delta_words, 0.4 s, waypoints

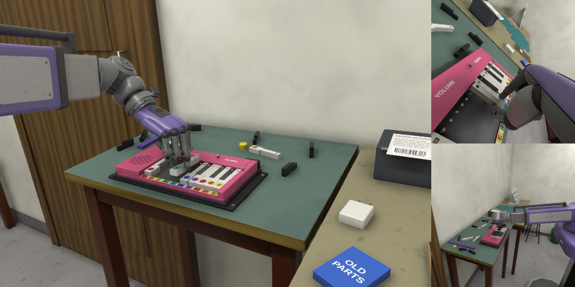R -98 302 658, 10 99 -12, 85 -15 -50, 1, tips 16 33 122, 16 64 122, 7 34 78, -8 30 71, -17 31 63. Base. Camera 1214, -3 37 93, 100 7 0

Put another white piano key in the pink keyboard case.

R right 2 down 8 ccw 2 close 1t501505498i500496499m500500500r500500499l501500502
